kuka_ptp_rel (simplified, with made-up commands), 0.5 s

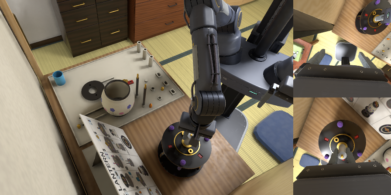R joints -5 56 19 71 -39 66 19, 575 -78 172, 0 0 -100, 28 -96 0, 25. L joints -27 20 -5 95 -17 74 28, 430 118 339, 0 0 -100, 0 -100 0, 110. Torso joints 523. Base. Camera 954 -69 861, -51 -28 -81, -55 83 7

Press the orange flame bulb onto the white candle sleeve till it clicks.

R: PTP_REL {A1 -0.11, A2 -0.36, A3 0.10, A4 -0.07, A5 0.15, A6 0.41, A7 -0.07}
R: GRIP(34.7)
L: PTP_REL {A1 -0.03, A2 -0.10, A3 0.01, A4 0.17, A5 -0.03, A6 -0.08, A7 0.06}
